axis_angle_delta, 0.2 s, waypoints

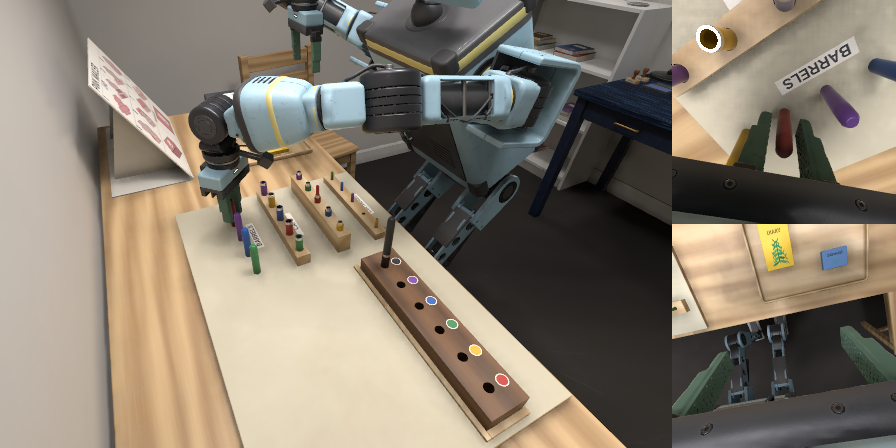R 340 -207 245, 0 0 -100, 0 -100 0, 110. L 648 82 47, 1 -1 -100, 70 72 0, 26. Base. Camera 759 741 534, -38 -68 -63, -88 47 2

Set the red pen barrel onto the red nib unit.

right position: 0.0 0.0 0.0
left position: 0.0 0.0 0.0; gripper: 0.0
base: 0.0 0.0 0.0
